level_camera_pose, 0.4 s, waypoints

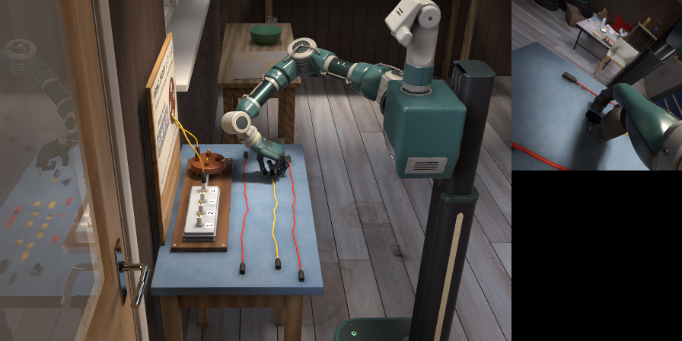R 50 985 1739, 4 99 10, 100 -4 0, 28, tips 15 26 125, 24 68 125, 6 68 125, -10 40 66, -21 39 60. Base. Camera 1001, 0 49 87, 100 0 0
R513746685504599510600496500028t500500500i500500500m500500500r500500500l500500500 B500500500

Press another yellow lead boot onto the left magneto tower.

R513747685504599510600496500017t500505500i500495500m500495500r500500499
